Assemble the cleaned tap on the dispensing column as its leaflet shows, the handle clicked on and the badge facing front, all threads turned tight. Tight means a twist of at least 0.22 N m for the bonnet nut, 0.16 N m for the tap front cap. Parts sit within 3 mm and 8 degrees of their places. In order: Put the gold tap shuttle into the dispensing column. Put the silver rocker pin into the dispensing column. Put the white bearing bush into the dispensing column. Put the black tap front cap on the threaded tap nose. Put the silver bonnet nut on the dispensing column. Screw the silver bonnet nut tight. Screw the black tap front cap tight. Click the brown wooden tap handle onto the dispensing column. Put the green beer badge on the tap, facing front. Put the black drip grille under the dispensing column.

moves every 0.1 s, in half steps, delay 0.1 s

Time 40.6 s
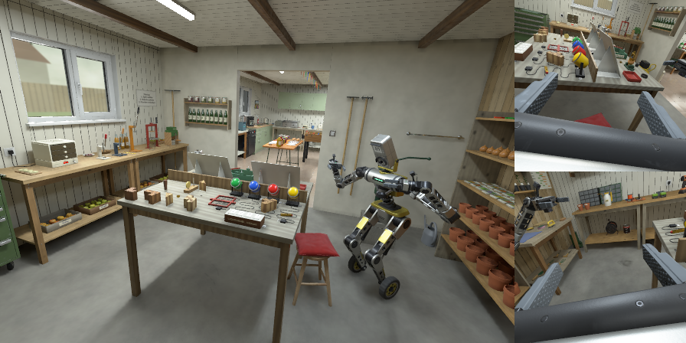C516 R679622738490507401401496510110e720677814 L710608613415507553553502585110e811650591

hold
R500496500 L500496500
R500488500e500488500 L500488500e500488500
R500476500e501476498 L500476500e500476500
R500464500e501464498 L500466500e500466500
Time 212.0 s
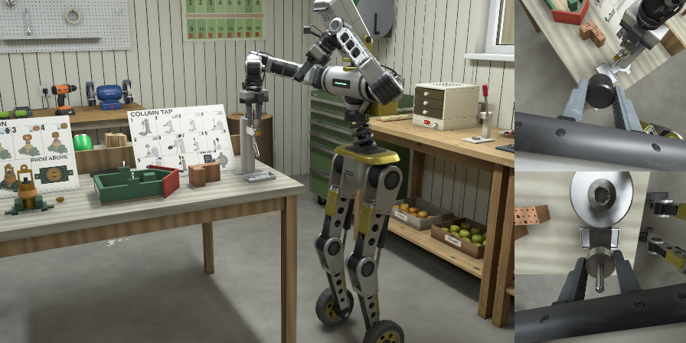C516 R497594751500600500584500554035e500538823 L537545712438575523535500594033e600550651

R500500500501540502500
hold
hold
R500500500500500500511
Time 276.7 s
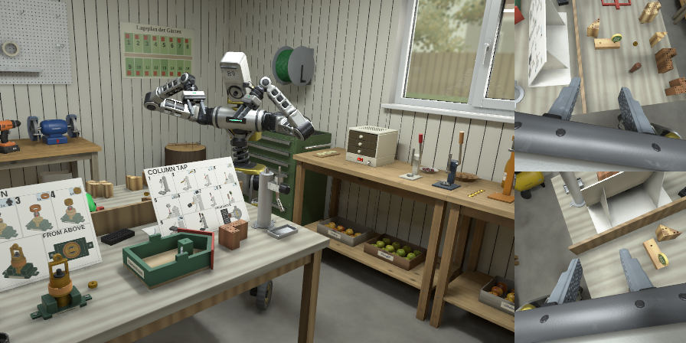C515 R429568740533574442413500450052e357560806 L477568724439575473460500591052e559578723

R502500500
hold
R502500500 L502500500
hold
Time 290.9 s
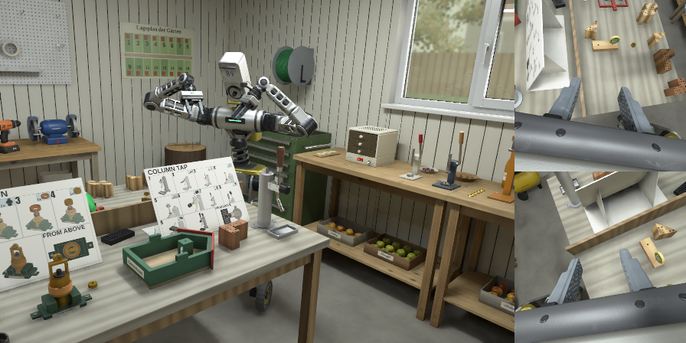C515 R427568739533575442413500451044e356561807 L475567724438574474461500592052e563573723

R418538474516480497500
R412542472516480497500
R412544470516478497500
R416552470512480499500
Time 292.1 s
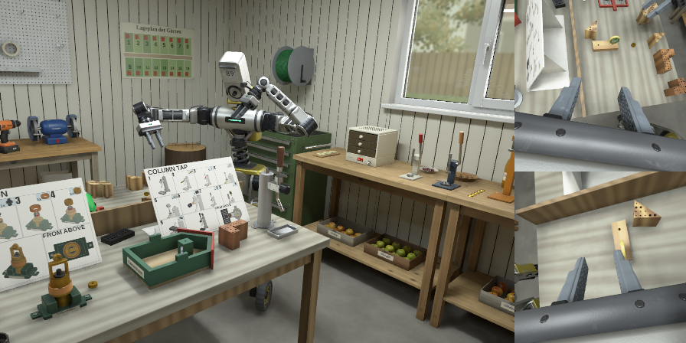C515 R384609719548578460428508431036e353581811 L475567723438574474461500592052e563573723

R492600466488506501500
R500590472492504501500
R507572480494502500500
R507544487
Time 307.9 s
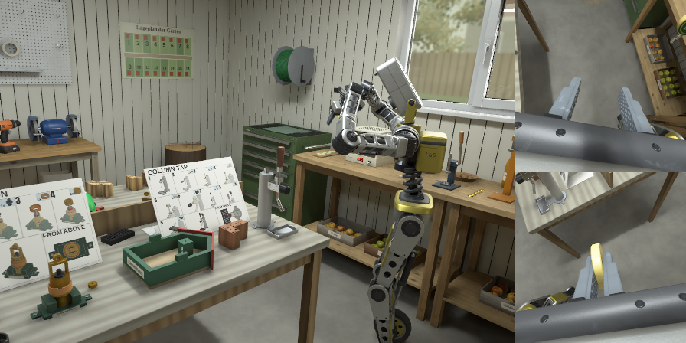C515 R610568760441574469453500588009e679560831 L593568713475574562593500537052e591573626

B505500579
B505500581
B506500582
B506501583
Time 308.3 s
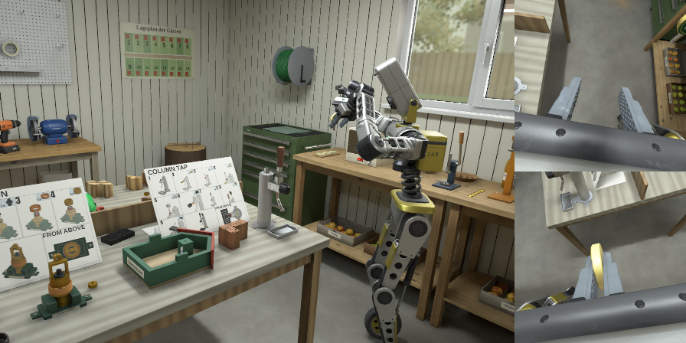C515 R597568740450574455433500575009e647560825 L592568691461574554581500558052e611573605

L500500500 B505501582
B505501581
B505500579
R500500500 B505500576
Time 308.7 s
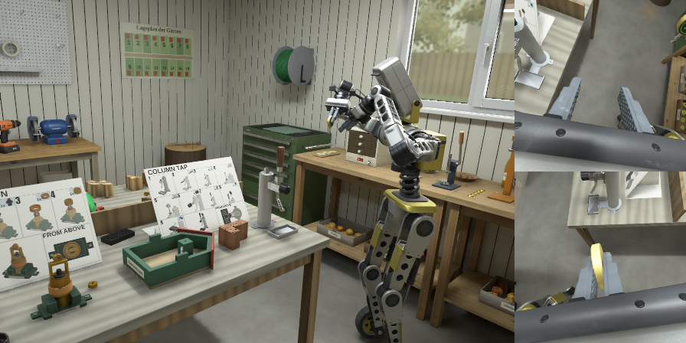C515 R589568717463574444417500556009e616560811 L596568667449574543564500577052e636573589

B505500573
B504500569
B504500564
B504501559
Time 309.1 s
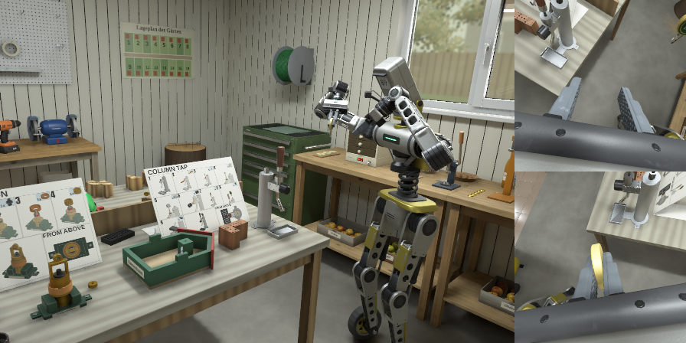C515 R587568694476574437407500536009e592560793 L605568647441574530545500589052e661573581

B504501553
B503500547
R500498502 B502500540
B502500533
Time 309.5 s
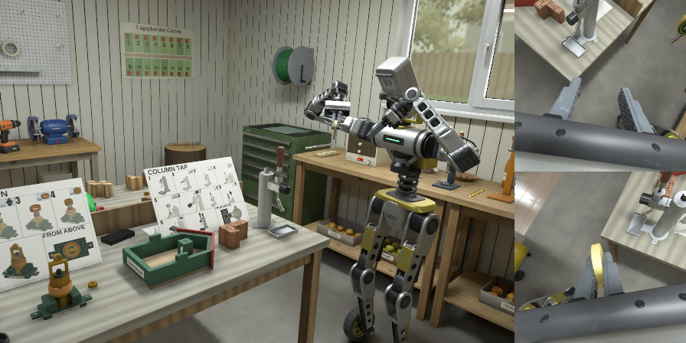C515 R589568678487574434402500520009e577560775 L614568634436574520530500595052e681573578

L498500502 B502500525
B501500518
R498500502 B501500510
hold
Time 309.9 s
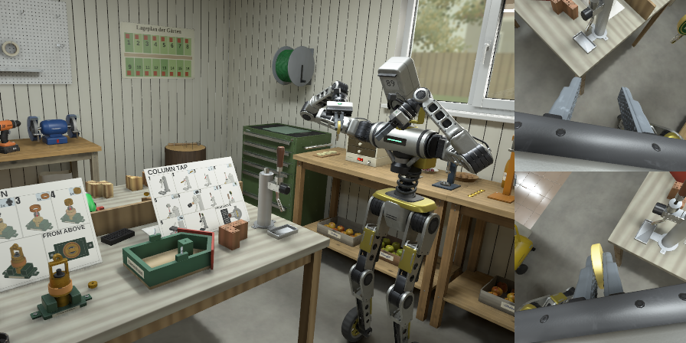C515 R590567670492574433401500512009e571560766 L619568629435575515522500598052e690573578

hold
R500502500
hold
hold
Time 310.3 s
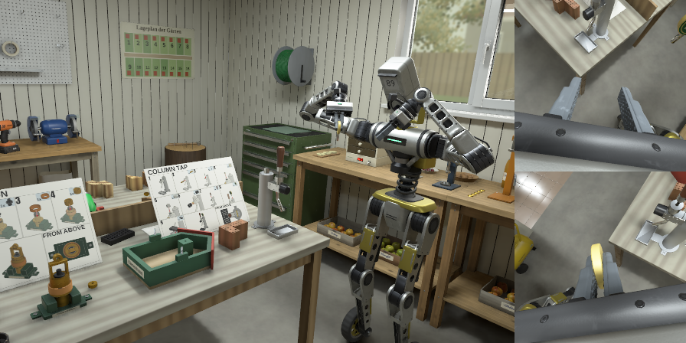C515 R590567670493574433401500511009e571560766 L619568629435575514521500598052e690573578

hold
R468510496500510500500
R433522491500522500500
R409532486500530500500
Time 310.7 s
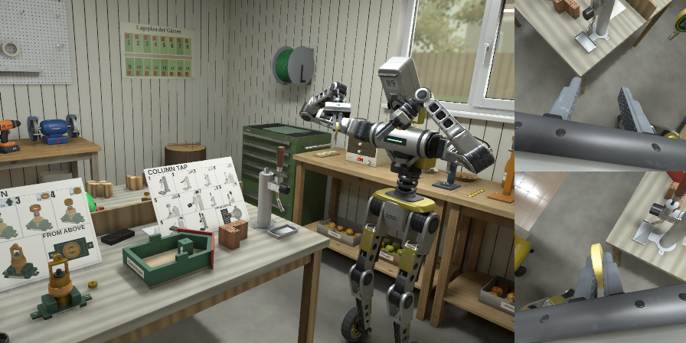C515 R586569669489574434401500516009e570560766 L619567629435574514521500598052e690573578

R395536485500536500500
R391536485498538500500
R391536485498538502500
R391536485500538502500e493506482
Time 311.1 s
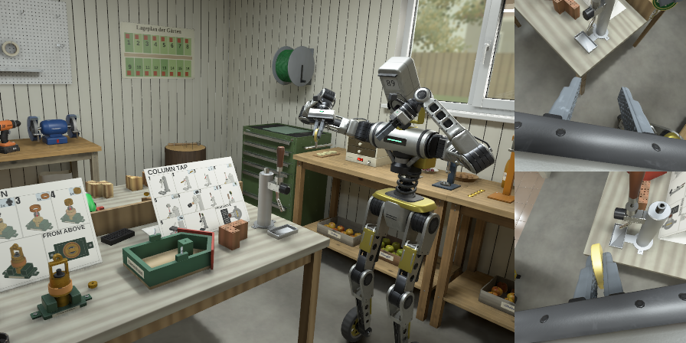C515 R563577666473574439409501541009e569564765 L619568629435574514521500598052e690573578

R391536485500536500500
R391536485500536500500
R393536487500536502500
R411530488500532502500
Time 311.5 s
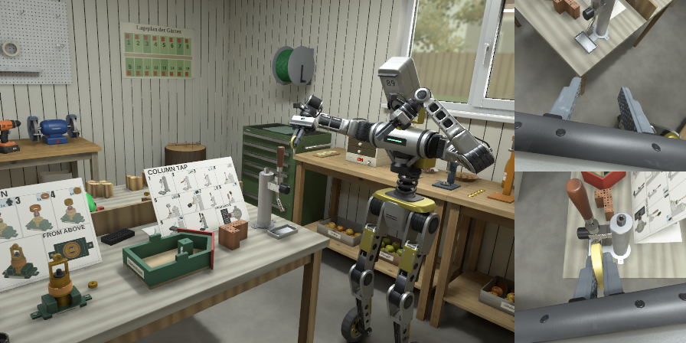C515 R539585663457575449423501564009e567566760 L619568629435575514521500598052e690573578

R435520490498524502500
R466510494
R490502499500504500500
hold
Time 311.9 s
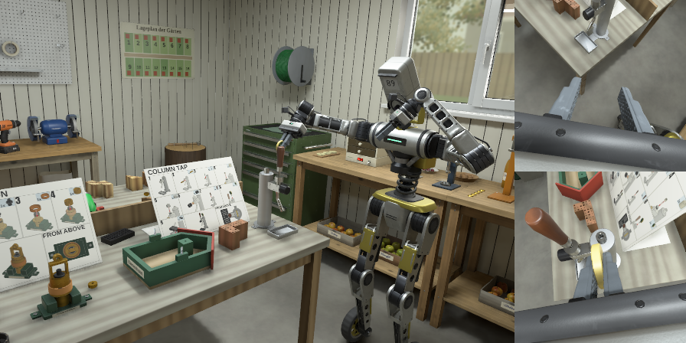C515 R527589661450574455433500574009e566568755 L619568629435575514521500598052e690573578

hold
R481502483
R462506467
R453510457
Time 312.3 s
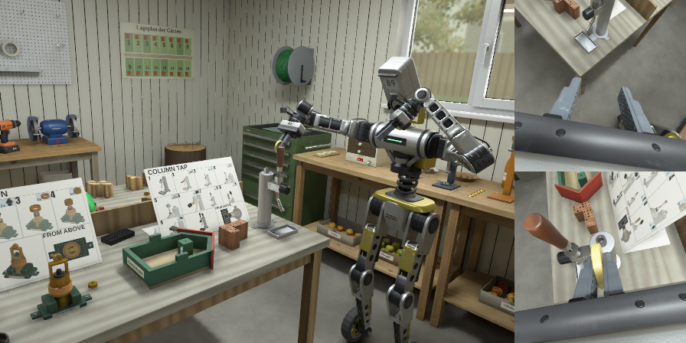C515 R525589659450574455434500575009e565568753 L619567629435574514521500598052e690573578

R453510457
R457510463
R464512468498500502500
R477514480
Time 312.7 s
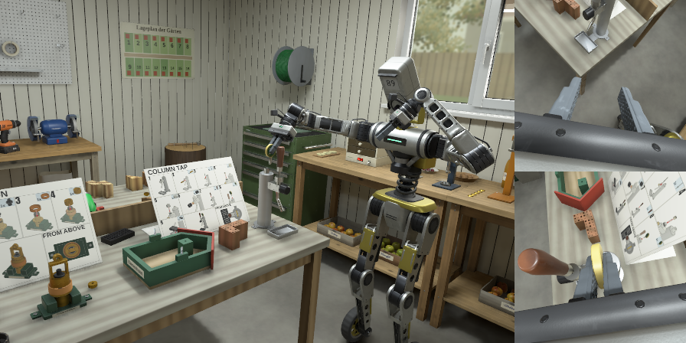C515 R515592650450574455434500575009e564569742 L619568629435575514521500598052e690573578

R489518491e499500490
R498518498
R500516500
R500520500
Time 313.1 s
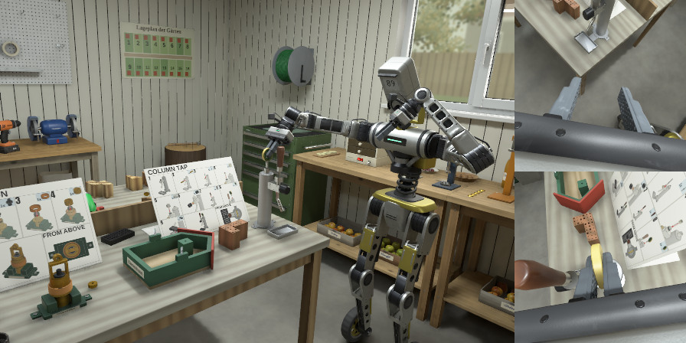C515 R513596648450574455434500575009e564569739 L619568629435575514521500598052e690573578

R500520500
R500520500
R500520500
R500512500
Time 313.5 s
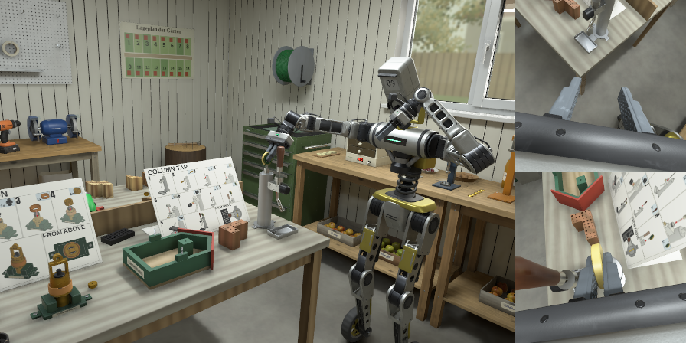C515 R513600648450574455434500575009e564571740 L619568629435574514521500598052e690573578

hold
hold
R500504500502500498519
hold
R500502498500500500500
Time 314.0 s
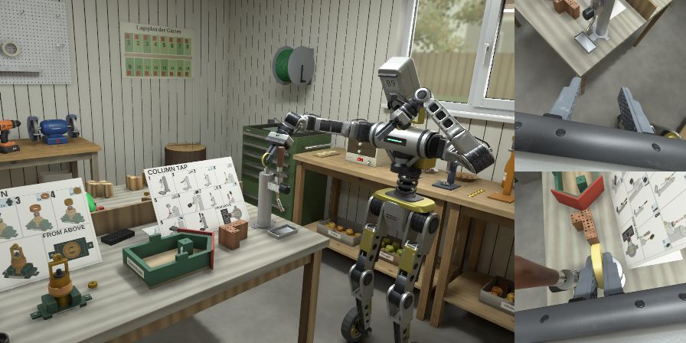C515 R513601648450574455434500575021e564572740 L619568629435574514521500598052e690573578

R500500500
R509492507
R524478522
R541464535
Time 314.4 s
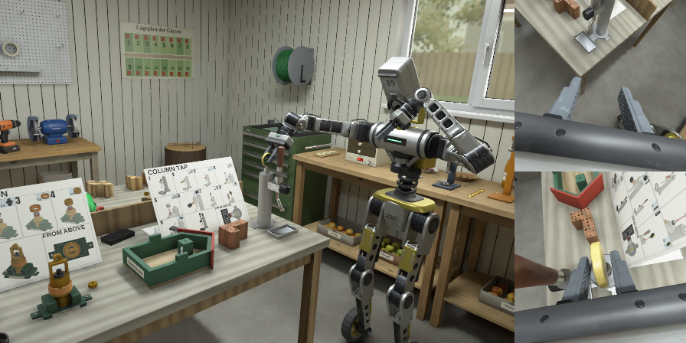C515 R513601649450574455433500575028e564572741 L619568629435575514521500598052e690573578

R551458541500496500500
R561458536500490500500
R574462529500484500500
R586464522502478498500
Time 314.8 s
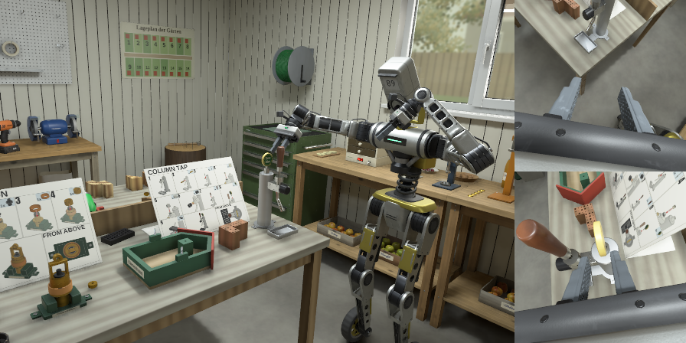C515 R524592657451574453431500572028e565569751 L619568629435574515521500598052e690573578

R594464520502472498500
R595464518500470500500e510486535
R597466515500470500500e510486529
R597468515502468498500e510486525
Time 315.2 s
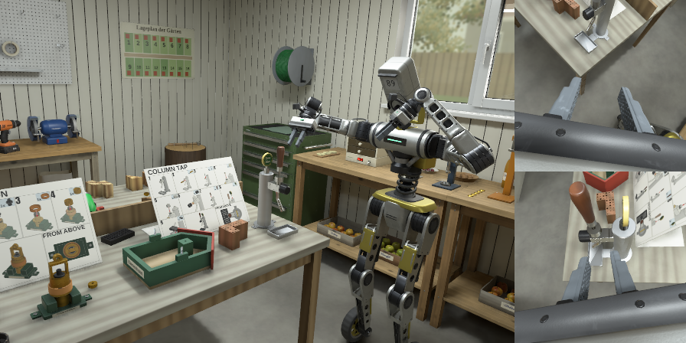C515 R544584661460573445419500558028e567567760 L619568629435575515521500598052e690573578

R597468517502468498500
R597464517500470498500
R597464517500470498500
R597466517502468500500
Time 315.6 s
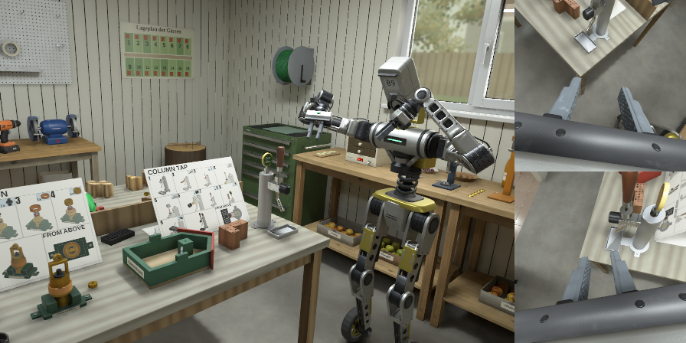C515 R565577665474574438408500539028e569564765 L619568629435575515521500598052e691573578

R595468518502468500500
R585470514500472498500
R569476511500478498500
R543484507500486500500
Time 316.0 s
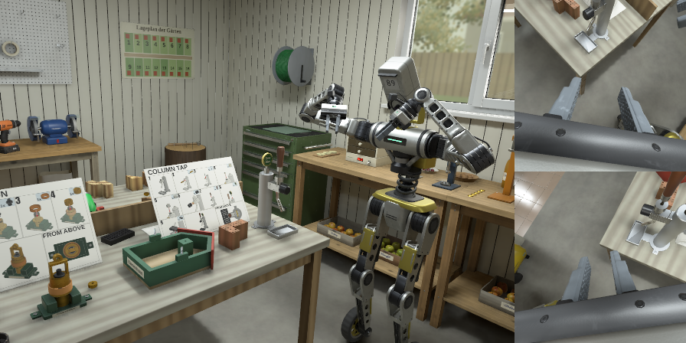C515 R585570669488574434402500518028e570561766 L619568629435575514521500598052e691573578

R518494503
hold
R500500500
hold
B500500502
